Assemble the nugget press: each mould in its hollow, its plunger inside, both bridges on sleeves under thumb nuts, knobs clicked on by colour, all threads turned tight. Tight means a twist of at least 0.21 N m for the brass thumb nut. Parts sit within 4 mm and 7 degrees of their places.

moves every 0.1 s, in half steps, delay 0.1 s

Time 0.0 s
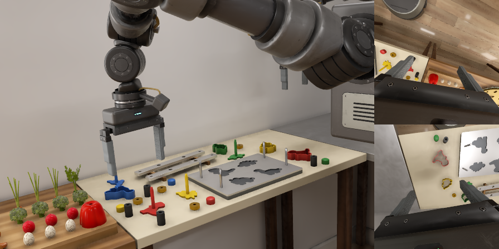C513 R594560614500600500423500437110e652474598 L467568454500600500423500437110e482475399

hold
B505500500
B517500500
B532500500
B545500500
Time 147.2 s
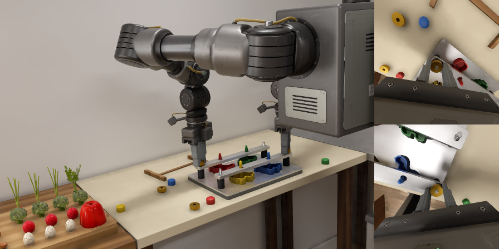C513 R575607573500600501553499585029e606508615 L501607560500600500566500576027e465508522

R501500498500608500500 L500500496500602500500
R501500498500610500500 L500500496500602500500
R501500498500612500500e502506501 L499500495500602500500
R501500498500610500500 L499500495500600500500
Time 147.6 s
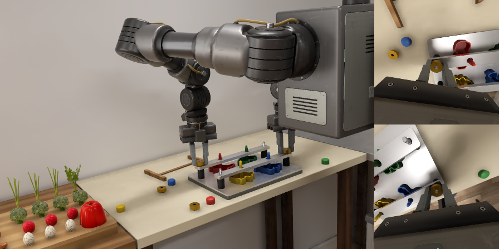C513 R575607573500600500598500520029e607509616 L502607560500600500600500510027e466505523

R501500498500610500500 L499500495500602500500
R501500498500610500500 L498500496500604500500e507478504
R501500498500608500500 L496500495500602500500
R501500498500610500500e501504498 L496500495499602502500e498504499
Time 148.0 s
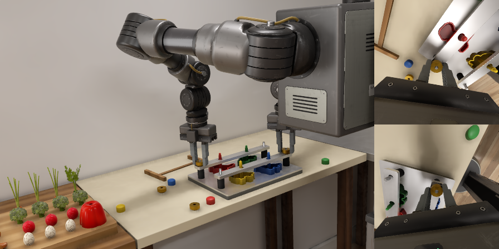C513 R575607573500600500582500443029e607511616 L502608560501600501579500439027e468501524

R498500499500604500500 L496500495499596502500
R498500499500568500500 L495500497500562500500
R498500499500526500500 L497500498500526500500
hold
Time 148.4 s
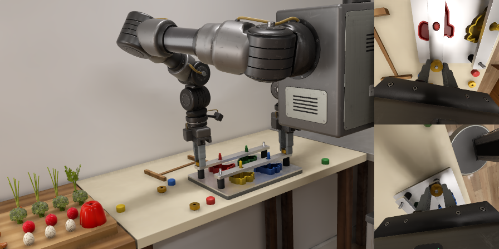C513 R575607573500600500528500404027e608512616 L502608560501600500530500405028e468501524

hold
R500500500500500500513 L499500497500504500512
hold
hold
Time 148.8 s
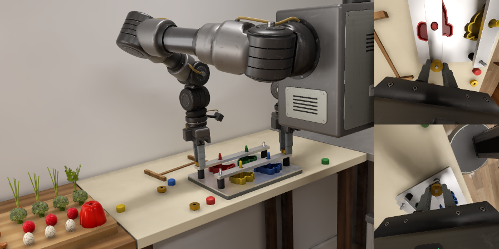C513 R575607573500600500526500404027e608512616 L502608560501600500528500404028e468501523

hold
hold
hold
R501492498 L500490500
